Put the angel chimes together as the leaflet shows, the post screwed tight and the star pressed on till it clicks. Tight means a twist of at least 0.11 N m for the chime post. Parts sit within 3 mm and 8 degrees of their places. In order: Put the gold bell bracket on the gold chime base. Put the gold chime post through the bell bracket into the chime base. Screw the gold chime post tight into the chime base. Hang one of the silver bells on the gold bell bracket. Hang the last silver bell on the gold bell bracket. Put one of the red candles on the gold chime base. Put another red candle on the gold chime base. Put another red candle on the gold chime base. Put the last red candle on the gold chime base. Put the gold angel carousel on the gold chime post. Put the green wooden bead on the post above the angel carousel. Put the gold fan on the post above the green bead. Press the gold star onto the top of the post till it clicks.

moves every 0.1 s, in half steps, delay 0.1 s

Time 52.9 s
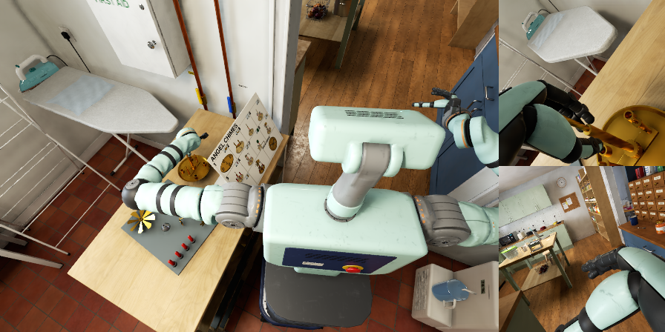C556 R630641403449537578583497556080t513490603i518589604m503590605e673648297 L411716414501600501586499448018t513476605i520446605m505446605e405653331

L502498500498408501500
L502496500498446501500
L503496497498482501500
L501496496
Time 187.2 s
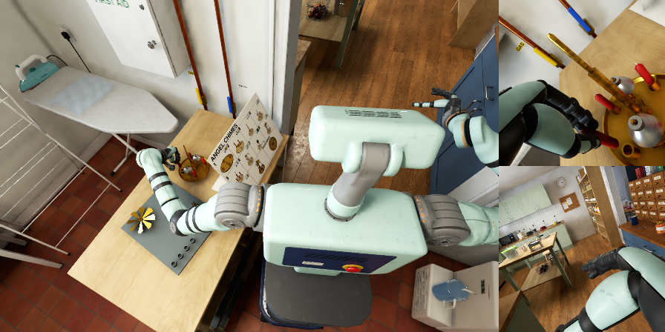C556 R630641403449537578583497556080t513490603i518589604m503590605e673647297 L398724410502600508478508403005t513471605i521455606m505451606e427697325

L500498498
hold
hold
L500508498501500502500
L503518497
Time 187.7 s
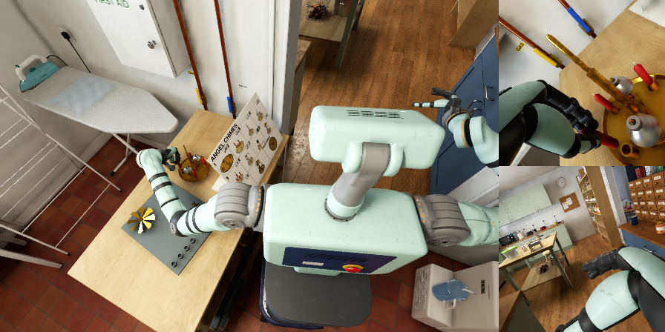C556 R630641403449537578583497556080t513490603i518589604m503590605e673647297 L398724410501600508478508403005t513471605i521455606m505451606e427697324

L503520495501500504500
L501516496501500504500
hold
L502500499
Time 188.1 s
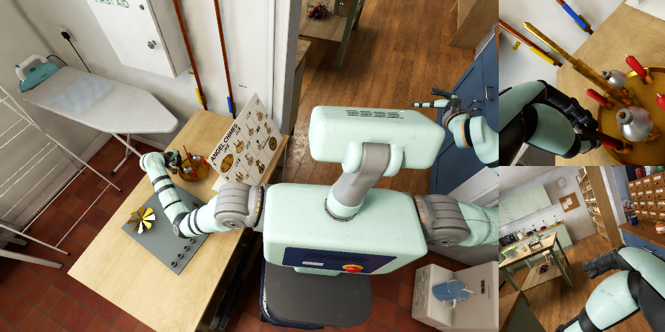C556 R631641403449537578583497556080t513490603i518589604m503590605e673647297 L399729410499600509477509403005t513471605i521455606m505451606e429699323

hold
hold
L500502500
L500508500
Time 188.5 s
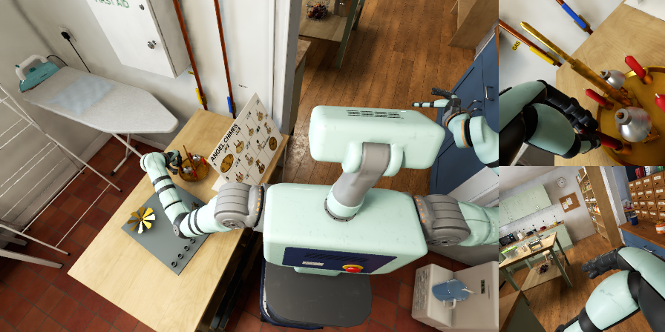C556 R630641403449537578583497556080t513490603i518589604m503590605e673647297 L399729410499600509477509403005t513471605i521455606m505451606e429699323

L500514498501500502500
L500518498
L502518499501500502500
L502516499501500504500
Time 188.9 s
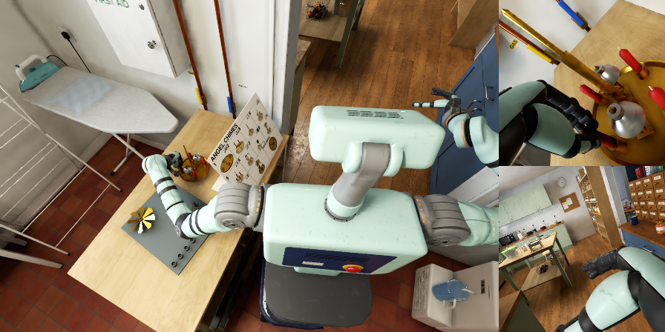C556 R630641403449537578583497556080t513490603i518589604m503590605e673647297 L399733410498600510477509403005t513471605i521455606m505451606e431701323

L502510499
L500500498
hold
hold
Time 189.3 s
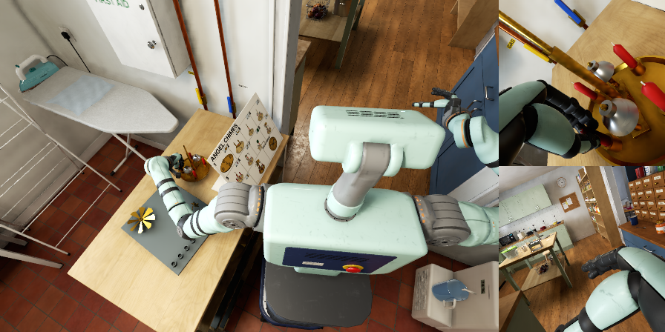C556 R631641403449537578583497556080t513490603i518589604m503590605e673647297 L399735409496599510477509403005t513471605i521455606m505451606e432702323

Lt500496499i499502499m500503499
Lt500499500i500501500m500501500
Lt500501500i500499500m500499500
Lt500501500i500499500m500499500
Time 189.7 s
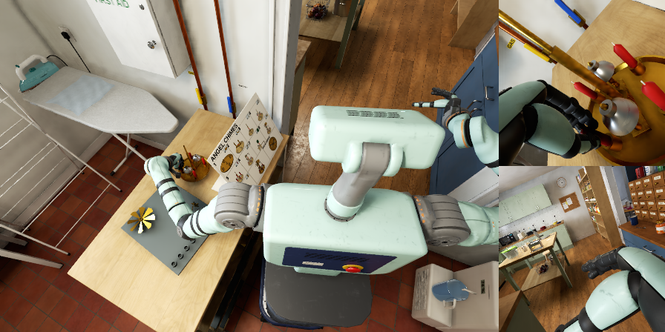C556 R630641403449537578583497556080t513490603i518589604m503590605e673647297 L399735410496599510477509403006t513472605i521455606m505451606e432702323

Lt500502500i500498500m500498500
Lt500502500i500497500m500497500
Lt500505500i500492500m500494500
Lt500509499i500487499m500490499
